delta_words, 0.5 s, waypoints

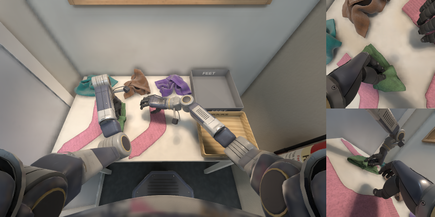R -89 644 391, -56 82 11, -80 -57 17, 50, tips 15 14 125, 21 79 126, 4 79 125, -13 80 122, -27 82 110. L -258 674 367, 2 77 -64, 3 -64 -77, 2, tips 14 -33 126, 21 -50 125, 4 -52 125, -13 -49 122, -28 -51 109. Base. Head 0 58. Camera 1508, 0 85 53, 100 0 0

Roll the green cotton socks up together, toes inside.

R right 0 close 1t500500500m500500500l500500500 L near 1 open 15t501502499i500486500m500489500r500486500l501486500 B500500500
